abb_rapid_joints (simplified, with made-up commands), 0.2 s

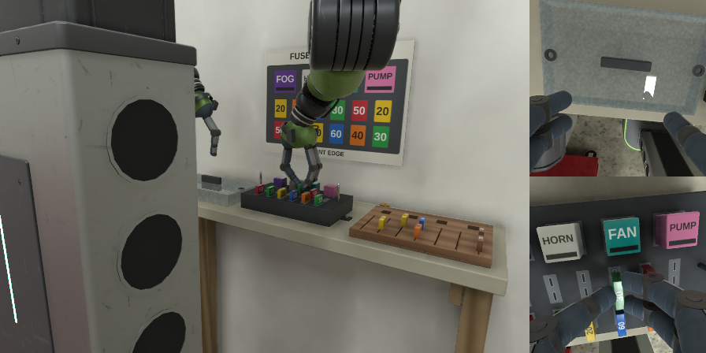R joints -28 5 82 31 -72 113, 448 20 922, 0 -11 -99, -2 -99 11, 2, tips 0 -9 144, 12 10 146, -12 10 146. L joints 27 -4 103 38 -112 72, 405 312 986, 4 1 -100, -1 -100 -1, 80, tips 0 49 145, 12 -48 147, -12 -48 147. Torso joints 834. Base. Camera -296 -344 1118, 83 52 -22, 54 -84 1
T_ROB_R: MoveAbsJ [-28.0,5.4,81.9,30.7,-71.9,113.2], v10, fine, tool0;
T_ROB_R: g_MoveTo 1.9;
T_ROB_R: Set_thumb [0.0,-8.9,143.8];
T_ROB_R: Set_index [11.5,10.2,145.8];
T_ROB_R: Set_middle [-11.5,10.1,145.7];
T_ROB_L: MoveAbsJ [26.8,-4.5,102.7,38.4,-111.8,72.0], v10, fine, tool0;
T_ROB_L: g_MoveTo 80.3;
T_ROB_L: Set_thumb [0.0,49.5,145.5];
T_ROB_L: Set_index [11.5,-47.9,146.9];
T_ROB_L: Set_middle [-11.5,-47.9,146.9];
Set_torso [834.2];
Set_base [0.0,0.0,0.0];

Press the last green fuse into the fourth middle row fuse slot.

T_ROB_R: MoveAbsJ [-28.0,5.6,80.8,30.8,-71.3,112.8], v30, fine, tool0;
T_ROB_R: g_MoveTo 0.0;
T_ROB_R: Set_thumb [0.0,18.2,127.7];
T_ROB_R: Set_index [11.5,-15.7,131.8];
T_ROB_R: Set_middle [-11.5,-15.2,131.5];
T_ROB_L: MoveAbsJ [26.7,-4.4,102.6,38.4,-111.8,72.0], v10, fine, tool0;
T_ROB_L: g_MoveTo 80.6;
T_ROB_L: Set_thumb [0.0,49.2,146.1];
T_ROB_L: Set_index [11.5,-48.3,147.0];
T_ROB_L: Set_middle [-11.5,-48.3,147.0];
